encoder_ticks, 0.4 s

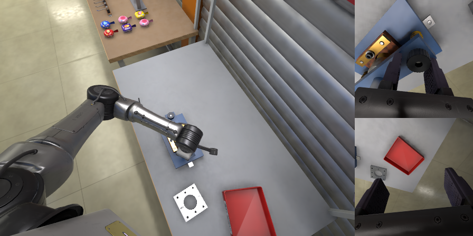R joints 99 73 -88 122 98 -97 49, 410 -357 425, 0 0 -100, 0 -100 0, 94. L joints 50 31 -86 116 52 -90 1, 354 81 121, -1 0 -100, -99 -12 1, 40. Torso joints 452. Base. Head 33 66. Camera 209 33 798, 34 22 -91, 54 -84 0
3174,2877,1045,3434,3160,939,2611,94,2617,2403,1070,3373,2644,1026,2062,40,452,0,0,2048,2423,2798

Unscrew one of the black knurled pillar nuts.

3174,2875,1045,3434,3160,940,2613,94,2616,2349,1068,3350,2635,1006,2089,39,452,0,0,2048,2422,2798
